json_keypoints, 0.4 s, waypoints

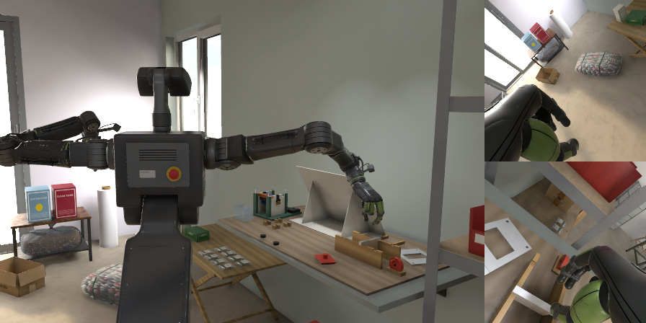R 54 -741 157, 0 0 -100, -87 -49 0, 27, tips 15 26 125, 24 67 125, 7 68 126, -10 40 66, -21 39 60. L 328 327 310, 1 1 -100, -94 -34 -1, 9, tips 15 -29 124, 15 -64 125, 7 -44 74, -10 -40 66, -22 -39 60. Base. Camera -1374 -224 571, 99 -3 -14, -3 -100 0
{"right": {"points": [53.6, -740.8, 277.0, 74.4, -729.5, 157.1, 33.7, -752.1, 157.0], "thumb": [15.1, 25.9, 124.7], "index": [24.0, 67.4, 125.5], "middle": [6.6, 67.5, 125.8], "ring": [-9.8, 40.4, 66.2], "little": [-21.2, 38.7, 59.8]}, "left": {"points": [327.6, 326.6, 429.7, 314.3, 322.4, 309.6, 342.1, 332.3, 309.8], "thumb": [15.1, -29.5, 124.2], "index": [15.4, -64.1, 125.4], "middle": [6.6, -43.9, 74.3], "ring": [-10.2, -40.0, 65.6], "little": [-21.7, -38.9, 59.5]}, "base": [0.0, 0.0, 0.000]}

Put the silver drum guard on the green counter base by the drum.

{"right": {"points": [57.9, -742.2, 201.8, 79.9, -731.4, 82.1, 39.6, -754.4, 81.5], "thumb": [15.3, 25.9, 124.6], "middle": [6.6, 67.6, 125.7], "ring": [-9.8, 40.4, 65.8], "little": [-20.9, 38.6, 59.8]}, "left": {"points": [327.6, 326.7, 429.7, 314.5, 322.6, 309.6, 342.0, 332.4, 309.8], "thumb": [15.0, -29.7, 124.1], "index": [15.4, -63.8, 125.3], "middle": [6.6, -43.9, 74.4], "ring": [-10.2, -39.9, 65.7], "little": [-21.7, -39.7, 58.7]}, "base": [-0.1, -0.1, 0.000]}
